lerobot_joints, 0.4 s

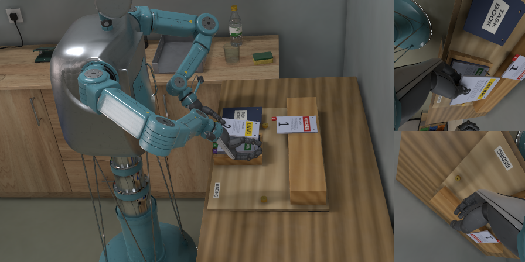R joints 86 45 -118 121 9 -67 -76, 526 -195 1027, 100 7 0, 0 0 -100, 17, tips 15 31 124, 21 63 125, 4 63 125. L joints 78 23 -124 128 3 -74 -76, 388 22 971, 87 -47 -12, 12 -3 99, 0, tips 17 -39 124, 21 -53 125, 6 -53 125. Torso joints 401. Base. Camera 599 -1634 2138, -15 80 -58, 99 11 -10
{"right_j1.pos": 86.4, "right_j2.pos": 45.0, "right_j3.pos": -117.6, "right_j4.pos": 120.9, "right_j5.pos": 8.9, "right_j6.pos": -66.6, "right_j7.pos": -76.1, "right_grip.pos": 18, "right_thumb_x.pos": 15.3, "right_thumb_y.pos": 30.7, "right_thumb_z.pos": 124.3, "right_index_x.pos": 21.4, "right_index_y.pos": 62.6, "right_index_z.pos": 125.0, "right_middle_x.pos": 3.8, "right_middle_y.pos": 63.3, "right_middle_z.pos": 125.5, "left_j1.pos": 78.1, "left_j2.pos": 23.1, "left_j3.pos": -123.7, "left_j4.pos": 128.0, "left_j5.pos": 3.4, "left_j6.pos": -73.9, "left_j7.pos": -75.5, "left_grip.pos": 0, "left_thumb_x.pos": 16.8, "left_thumb_y.pos": -38.8, "left_thumb_z.pos": 123.9, "left_index_x.pos": 21.5, "left_index_y.pos": -53.2, "left_index_z.pos": 124.9, "left_middle_x.pos": 6.0, "left_middle_y.pos": -52.5, "left_middle_z.pos": 125.2, "t1.pos": 401.4, "forward.pos": 0.0, "left.pos": 0.0, "turn_left.pos": 0.0}

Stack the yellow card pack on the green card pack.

{"right_j1.pos": 85.9, "right_j2.pos": 43.3, "right_j3.pos": -116.5, "right_j4.pos": 119.9, "right_j5.pos": 10.7, "right_j6.pos": -70.2, "right_j7.pos": -74.5, "right_grip.pos": 17, "right_thumb_x.pos": 14.6, "right_thumb_y.pos": 30.9, "right_thumb_z.pos": 124.6, "right_index_x.pos": 21.4, "right_index_y.pos": 62.7, "right_index_z.pos": 125.0, "right_middle_x.pos": 3.8, "right_middle_y.pos": 63.2, "right_middle_z.pos": 125.5, "left_j1.pos": 76.1, "left_j2.pos": 21.1, "left_j3.pos": -122.5, "left_j4.pos": 127.5, "left_j5.pos": 4.0, "left_j6.pos": -78.4, "left_j7.pos": -73.8, "left_grip.pos": 0, "left_thumb_x.pos": 17.5, "left_thumb_y.pos": -76.0, "left_thumb_z.pos": 102.8, "left_index_x.pos": 19.1, "left_index_y.pos": -28.8, "left_index_z.pos": 110.7, "left_middle_x.pos": 4.9, "left_middle_y.pos": -38.4, "left_middle_z.pos": 117.2, "t1.pos": 401.4, "forward.pos": -0.1, "left.pos": -0.2, "turn_left.pos": 0.0}
